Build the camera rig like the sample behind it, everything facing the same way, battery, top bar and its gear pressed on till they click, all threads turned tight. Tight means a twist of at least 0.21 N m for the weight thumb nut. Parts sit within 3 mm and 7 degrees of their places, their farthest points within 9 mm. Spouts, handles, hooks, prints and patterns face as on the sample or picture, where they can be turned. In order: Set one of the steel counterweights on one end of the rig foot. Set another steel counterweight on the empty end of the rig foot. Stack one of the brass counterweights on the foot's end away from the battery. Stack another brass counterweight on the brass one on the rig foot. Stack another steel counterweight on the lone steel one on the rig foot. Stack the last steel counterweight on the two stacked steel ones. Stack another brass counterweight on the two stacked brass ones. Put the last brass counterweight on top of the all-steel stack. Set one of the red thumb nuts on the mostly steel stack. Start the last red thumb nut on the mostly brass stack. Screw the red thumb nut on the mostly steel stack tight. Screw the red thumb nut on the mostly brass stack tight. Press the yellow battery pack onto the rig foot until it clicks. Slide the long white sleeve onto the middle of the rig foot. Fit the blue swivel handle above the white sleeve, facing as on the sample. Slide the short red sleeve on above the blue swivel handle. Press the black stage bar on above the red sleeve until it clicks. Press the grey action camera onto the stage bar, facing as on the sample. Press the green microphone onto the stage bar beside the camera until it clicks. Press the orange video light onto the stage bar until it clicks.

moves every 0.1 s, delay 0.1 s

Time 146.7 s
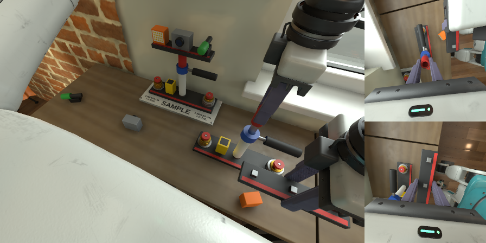C554 R555588270500600500457500410046e621530235 L545573307500600500455500411027e471504322 E528554

hold
hold
L500504500e500498499
L500510500
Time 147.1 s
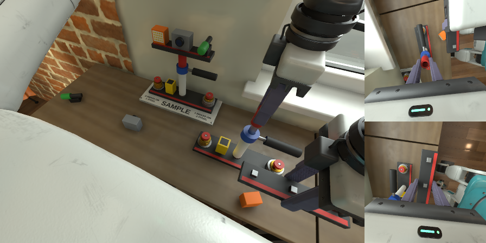C554 R555588270500600500457500410046e621530235 L545573307500600500455500411027e471504322 E528554

L500513500
L500515500
L500514500
L500513500
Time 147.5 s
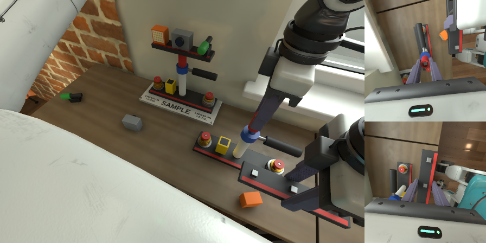C554 R555588270500600500457500410046e621530235 L545579307500600500454500411027e471506322 E528554

L499509500
L499505500500500500513
hold
hold
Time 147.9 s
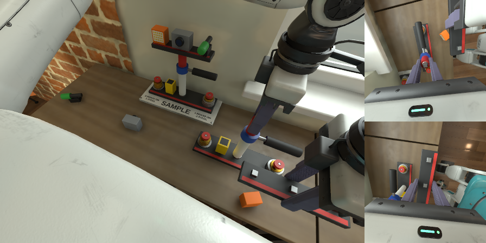C554 R555588270500600500457500410046e621530235 L545583307500600500455500411027e471508323 E528554

hold
L501498500
L501491500
L500482500
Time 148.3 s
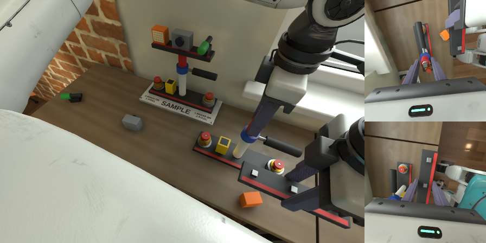C554 R555588270500600500457500410046e621530235 L545582307500600500455500411040e472508323 E528554

L497477501500502500500
L493476503500504500535e491487498
L482483509500508500500
L469493515500512500500
